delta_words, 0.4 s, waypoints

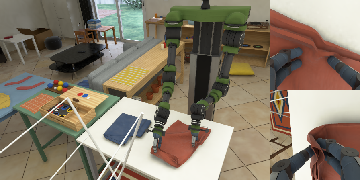R 39 1003 897, -18 88 -43, 34 47 82, 0, tips 0 -5 145, 12 10 148, -12 11 148. L 306 1052 995, 0 100 0, -38 0 -92, 45, tips 0 32 145, 12 -31 146, -12 -31 146. Base. Camera 1852, -5 52 85, 100 9 0

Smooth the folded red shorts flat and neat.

R down 1 near 1 tipaway 0 open 1t500531480i500473485m500474486 L down 3 tipaway 0 close 27t500486497i500512498m500514498 B501500500
